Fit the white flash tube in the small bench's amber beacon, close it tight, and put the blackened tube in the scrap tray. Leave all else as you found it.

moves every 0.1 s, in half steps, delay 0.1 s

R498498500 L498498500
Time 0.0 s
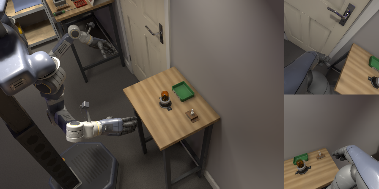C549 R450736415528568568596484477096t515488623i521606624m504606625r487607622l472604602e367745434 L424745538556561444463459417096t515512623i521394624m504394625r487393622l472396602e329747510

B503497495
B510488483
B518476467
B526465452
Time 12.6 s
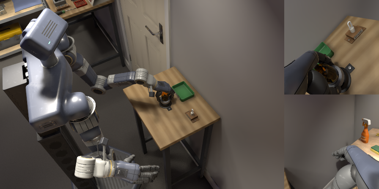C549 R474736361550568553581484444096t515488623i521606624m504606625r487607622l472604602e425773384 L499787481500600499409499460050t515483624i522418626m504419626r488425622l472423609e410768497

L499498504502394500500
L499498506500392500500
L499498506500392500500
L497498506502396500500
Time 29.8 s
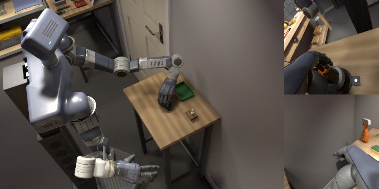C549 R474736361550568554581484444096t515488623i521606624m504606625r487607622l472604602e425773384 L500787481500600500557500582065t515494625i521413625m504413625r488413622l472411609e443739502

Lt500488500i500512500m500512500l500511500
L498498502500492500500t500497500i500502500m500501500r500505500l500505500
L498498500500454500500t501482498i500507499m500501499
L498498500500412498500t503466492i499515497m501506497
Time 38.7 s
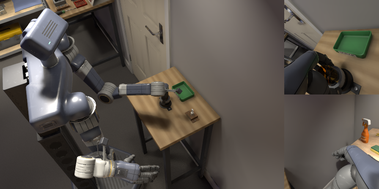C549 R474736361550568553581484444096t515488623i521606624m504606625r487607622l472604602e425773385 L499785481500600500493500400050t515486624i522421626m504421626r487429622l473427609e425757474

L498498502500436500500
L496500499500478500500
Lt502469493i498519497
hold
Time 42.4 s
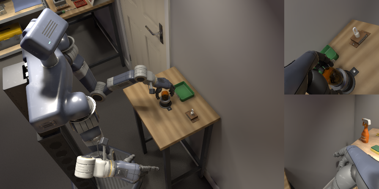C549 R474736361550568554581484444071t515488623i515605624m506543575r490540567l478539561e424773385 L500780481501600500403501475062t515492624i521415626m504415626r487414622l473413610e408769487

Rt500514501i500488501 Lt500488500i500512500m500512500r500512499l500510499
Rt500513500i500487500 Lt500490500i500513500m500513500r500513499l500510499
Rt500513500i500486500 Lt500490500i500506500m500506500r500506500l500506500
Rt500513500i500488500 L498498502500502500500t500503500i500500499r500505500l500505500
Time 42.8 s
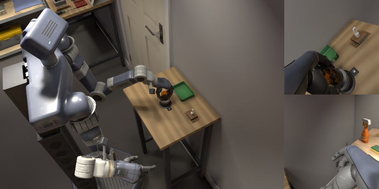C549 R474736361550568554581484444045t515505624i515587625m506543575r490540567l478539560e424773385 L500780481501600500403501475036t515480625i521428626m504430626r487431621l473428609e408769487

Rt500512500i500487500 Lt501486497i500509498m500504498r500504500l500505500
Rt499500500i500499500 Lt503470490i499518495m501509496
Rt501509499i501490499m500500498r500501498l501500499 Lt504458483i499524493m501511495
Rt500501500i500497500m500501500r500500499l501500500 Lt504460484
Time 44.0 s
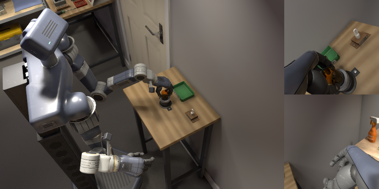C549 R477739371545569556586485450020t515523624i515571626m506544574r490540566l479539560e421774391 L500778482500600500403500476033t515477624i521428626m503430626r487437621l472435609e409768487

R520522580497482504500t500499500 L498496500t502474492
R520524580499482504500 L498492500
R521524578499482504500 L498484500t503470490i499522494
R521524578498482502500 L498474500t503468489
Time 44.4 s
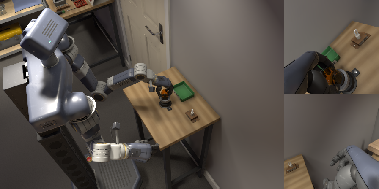C549 R481744388534572561592488463021t515522624i515572626m506544575r490540566l479539560e412773402 L500777482501600500403501476033t515478624i521428626m503431625r487437621l472435609e409768487

R522524580498480502500 L496460501t504466488i499523493m501512496
R522524580497482504500 L495446503t504465487i499524493
R523524578497482504500 L492442511496496499500
R521524578497482504500 L482452526492492497500
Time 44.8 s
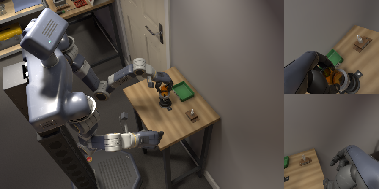C549 R486750406523574564597490477021t515522624i515572626m506544575r490540566l479539560e403771406 L499767482501600500403501476033t515477624i521428626m504430626r487437621l472435609e413766486

R520524580498482502500 L469468544487490494500
R522522580500482502500 L457484558481486491500
R522522580497482504500 L454500566477482488500
R522524580497482504500 L456512564475480488500t504467488
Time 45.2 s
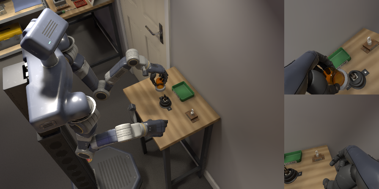C549 R491756424512575565599492491021t515522624i515572626m506544575r490540566l479539560e400771401 L493762492507599489406503466033t515477624i522428626m504430626r487437621l472435609e412767488

R523524578497482504500 L456518560474480488500
R523524578497482504500 L459522558474480488500
R523524578500482502500 L459526557475480488500
R521524578500482502500 L459526555476478486500
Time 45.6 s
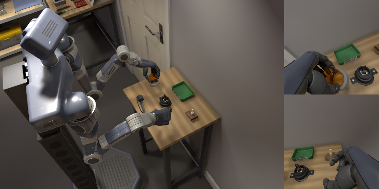C549 R495761442500577564600495506021t515522624i515572626m506544575r490540566l479539560e408773395 L484766504519594472412503452033t515477624i522428626m504430626r487437621l472435609e398772491

R521524578497482504500 L459526555476478486500
R523522578497482504500 L459526555474480488500
R523522576499484504500 L464524549477484488500
R521522574500484502500e569492486 L474518537483486491500
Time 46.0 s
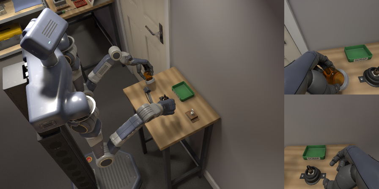C549 R501768461488577562598499521021t515522624i515572626m506544575r490540566l479539560e425773391 L475772517535583458422501437033t515477624i522428626m504430626r487437621l472435609e380774490

R517518561500486502500e558490489 L483510520491492495500
R512512538500492502500 L491504507
R505504521500496500500 L496500499500500500500
R501500506
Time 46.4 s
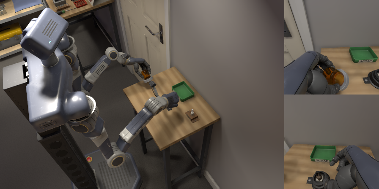C549 R503771471482578560596500528021t515522624i515572626m506544575r490540566l479539560e434772389 L473773520539581455424500435033t515477624i522428626m504430626r487437621l472435609e377774490

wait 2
Lt504468489i499523493
hold
R498498498 L500500498
hold
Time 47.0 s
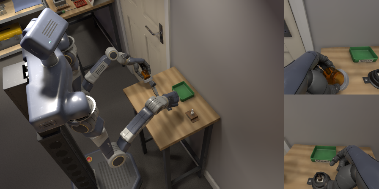C549 R503771471482578560596500528021t515522624i515572626m506544575r490540566l479539560e435772389 L473773520539581455424500434033t515477624i522428626m504430626r487437621l472435609e377774490

hold
hold
R496504501t500502500i500497499
R495510507t500507499i500492498m500500498r500500498l500500498
R491518517500498500500t500502500i500497500m500500499r500500499l500500499
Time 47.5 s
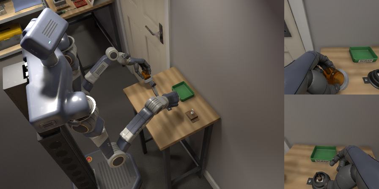C549 R503771471482578560596500528021t515522624i515572625m506544575r490540566l479539560e434772389 L473773519539581455424500434033t515477624i522428626m504430626r487437621l472435609e377774490

R490526525t500506499i500494499m500500498r500500499l500500499
R490532529t500498501i500503501m500500501r500500501l500500501
R489534531
R490530525
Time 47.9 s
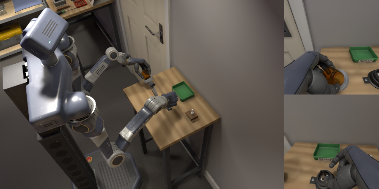C549 R501777477482578560596500529015t515526624i516568625m507543573r490540566l478539559e433772390 L473773519539581455424500434033t515477624i522428626m504430626r487437621l472435609e377774490

R493526517t500498500
R497520510
R495516503
R498510500
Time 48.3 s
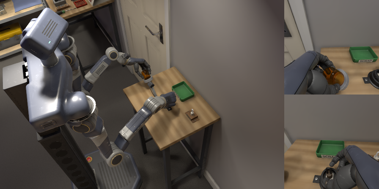C549 R500783481482578560596500529018t515523624i516570625m507544574r490540566l478539560e431772391 L473773519539581455424500434033t515477624i522428626m504430626r487437621l472435609e377774490

R498506500
hold
hold
hold
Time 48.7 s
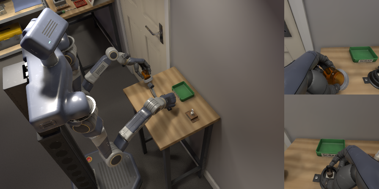C549 R500784481482578560596500529019t515523624i516570625m507544574r490540566l478539560e431772391 L473773519539581455424500434033t515477624i522428626m504430626r487437621l472435609e377774490

R500500498t500505500i500495500
hold
Rt500505500i500495500
Rt500504500i500495500
Rt500504500i500495500
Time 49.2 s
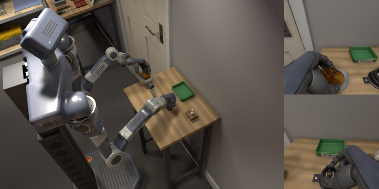C549 R500785481482578560596500529010t515529624i516564626m507544574r490540566l478539560e431772391 L473773519539581455424500434033t515477624i522428626m504430626r487437621l472435609e377774490

Rt500504500i500494500
Rt500504500i501494500
Rt500501499i500498499
Rt500506498i501494497m500500499r500500499l501500499
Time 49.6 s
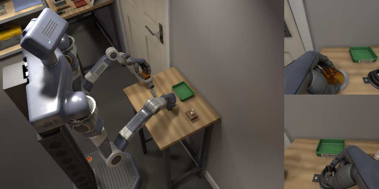C549 R500784481482578560596500529006t515531625i516560626m507544574r490540566l478539560e431772391 L473773519539581455424500434033t515477624i522428626m504430626r487437621l472435609e377774490

R498498500t501512496i502489495m500500497r500500497l501500497
R498494500t501515496i502487496
R498488500m500500497r500500497l501500497
R500478498m500500497r500500497l501501497
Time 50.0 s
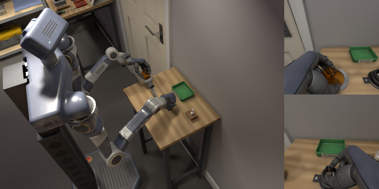C549 R500783481482578560596500529004t515533624i516559625m507544571r490540563l479539556e431772391 L473773519539581455424500434033t515477624i522428626m504430626r487437621l472435609e377774490

R502468500i502487495m500500497r500500497
R505462505494498497500m500500497r500500497l500500498 Lt505468489i498524492m501512496
R513466510487496494500m500500497r500500497l500500498
R524480516477492490500
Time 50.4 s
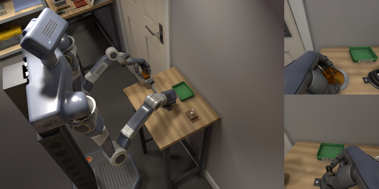C549 R502777481482580558595499530004t515533624i516559625m507544568r490540560l479540554e436771391 L473773519539581455424500434033t516477624i521428626m504431626r487437621l472435609e377774490

R533494521472490488500t502513496m500500497r500501498l500501498
R537500526468490485500 Lt503466488
R534502527468490485500
R535502525468490485500m500501498r499501499l500501499
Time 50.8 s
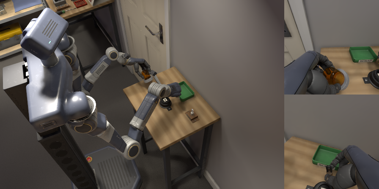C549 R509777486487592538593497537004t515532624i516559625m507544565r491541557l479541552e452766395 L474774519539581455424500434033t517477624i521428626m504431626r487437621l472435609e377774490

R535502525466488483500
R534500527466488483500e559452535
R535502525468490485500r500502499e553450538
R535502525468490485500
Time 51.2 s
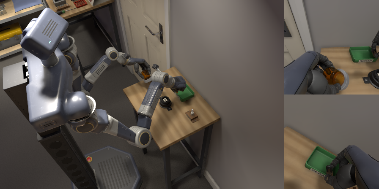C549 R518778491497599513589497546005t515532624i516559625m507545563r490541557l478541551e465756403 L473773519539581455424500434033t517477624i521428626m504431626r487437621l472435609e377774490

R533504525468490485500
R533504525468490485500 Lt502467488
R531504523472490486500
R524502516479492489500
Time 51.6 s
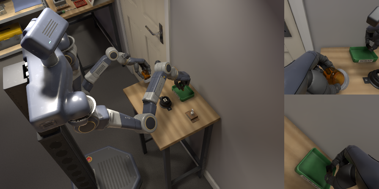C549 R527779497509599486584500554005t515532624i516559625m507545563r490543556l478541551e474743416 L473774520539581455424500434033t516477624i521429626m504431626r487437621l472435609e377774490

R513500508487496492500
R506498503495498495500
hold
L498498498
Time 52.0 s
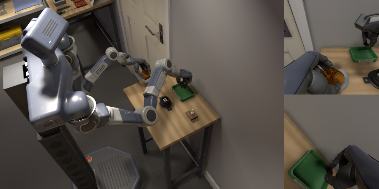C549 R529779498513597480583500556005t515532624i516559625m507545563r490543556l478541551e475741419 L473773519539581455424500434033t516478624i521429626m504431626r487437621l472435609e377774490

hold
R498500500
R496506499
R496512497
R498522498 Lt501467488
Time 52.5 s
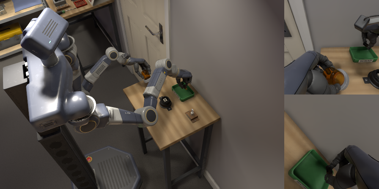C549 R529781498513597480583500556005t515532624i516559625m507545563r490543556l478541551e474741419 L473773519539581455424500434033t516478624i521429626m504431626r487437621l472435609e377774490

R498532498
R496538497
R498536500
R498526500
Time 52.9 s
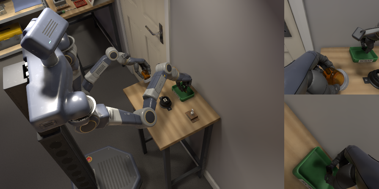C549 R529788498513597480583500556005t515532624i516559625m507545563r490543556l478541551e472744419 L473773519539581455424500434033t514478624i521429626m504431626r487437621l472435609e377774490

R498516498 Lt504466488
R498506498
hold
R498498498
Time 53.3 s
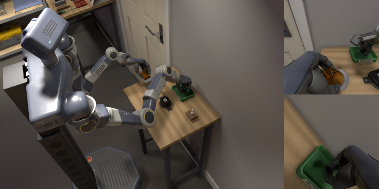C549 R529791498513597480583500556005t515532624i516559625m507545563r490543556l478541551e472744419 L473773519539581455424500434033t514478624i521429626m504431626r487437621l472435609e377774490

hold
Rt501510497i502491497
Rt500503499i500497499
Rt500499500i500501500
Rt500498500i499502500
Rt500497500i500503500
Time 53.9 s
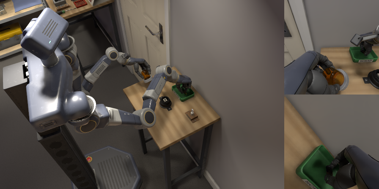C549 R529791498513597480583500556006t515531624i516560625m507545563r490543556l478541551e472744419 L473773519539581455424500434033t514478624i521429626m504431626r487437621l472435609e377774490

Rt500496500i500504500
Rt500493500i500508500m500498503r500498504l500500503
R498490498m500498505r500499504l500499503
R498480498m499499509r500498507l501498506
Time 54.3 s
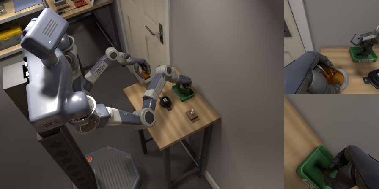C549 R529791498513597480583500556013t515527624i516565625m507544564r490542557l478541551e472744419 L473773519539581455424500434033t514478624i521429626m504431626r487437621l472435609e377774490

R498466498l500499503 Lt505467489i499523493
R499454494m500500503r500500503
R502450476508504503500m500500502r500500502l500500502e514496476
R504452458517510507500m500500502r500500502
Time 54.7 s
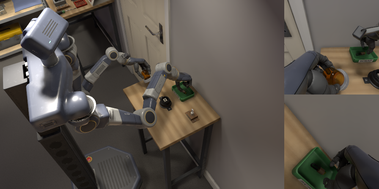C549 R529783497513597481583500555018t515523624i515570625m506543572r490541564l478540556e474743417 L473773520539581455424500434033t516478624i520429626m504431626r487437621l472435609e377774490

R509458441525514508500
R509464430529516508500m500501501r500500501l500500501
R509476429529516510500
R508486432531516511500l501500501
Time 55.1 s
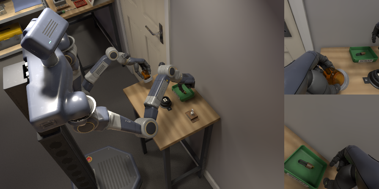C549 R530775487507600497588496547019t515523624i515570625m506543574r490541565l478540558e473748407 L473773519539581455424500434033t516478624i520429626m504431626r487437621l472435609e377774490

R508496436531516511500
R507502438531518511500
R507504440531518511500l500499501e462530458
R507506440531516511500e461528462
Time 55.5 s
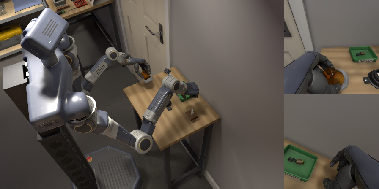C549 R533774472499597523594494532019t515523624i515570625m506544574r490541566l479540559e463758393 L473773519539581455424500434033t516478624i520429626m504431626r487437621l472435609e377774490

R507506440529516510500
R505506442529516510500
R505504442531518511500
R507506442531518509500
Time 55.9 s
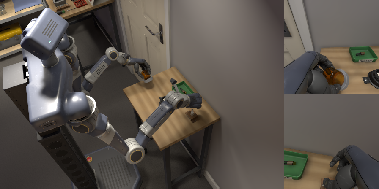C549 R534775461495591542598496521019t515523624i515570625m506544574r490541566l479539560e456763388 L473773519539581455424500434033t516478624i520429626m504431626r487437621l472435609e377774490

R505512452527514508500 Lt502467489
R503518466521512507500
R500528486514508504500
R499536504508504503500
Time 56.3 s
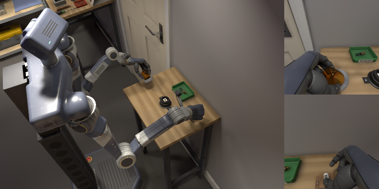C549 R536778451496579561600499508019t515523624i515570625m506544574r490541566l479539560e446768386 L473773519539581455424500434033t515478624i520429626m504431626r487437621l472435609e377774490

R498540516504502503500
R497538518
R496532514
R497522508
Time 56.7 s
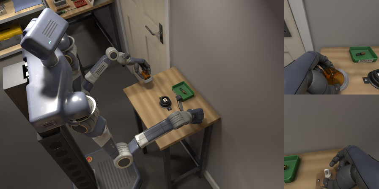C549 R536785454495578563600501507019t515523624i515570625m506544574r490541566l479539560e444769387 L474773519539581455424500434033t515478624i520429626m504431626r487437621l472435609e377774490

R497512504
R498508502
hold
hold
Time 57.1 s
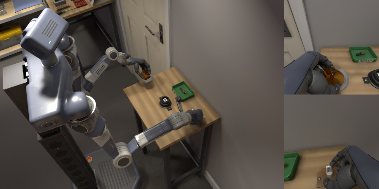C549 R536789455495578563600501507019t515523624i515570625m506544574r490541566l479539560e443769387 L473773519539581455424500434033t515478624i520429626m504431626r487437621l472435609e377774490

hold
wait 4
R496496499t500505500i500496500
hold
Ri500495500
